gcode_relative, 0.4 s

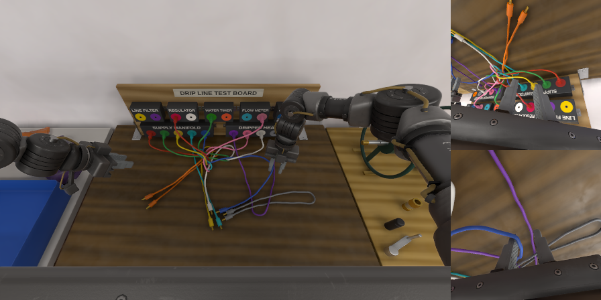R 509 -198 58, -21 7 -98, -29 -96 0, 28. L 452 316 206, 44 -37 -82, 64 77 0, 28. Base. Head 0 54. Camera 124 0 724, 58 0 -81, 0 -100 0

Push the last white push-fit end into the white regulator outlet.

T1 G91 G1 X-29.6 Y17.7 Z39.6 A1.6 B4.7 C-9.3 S28.0
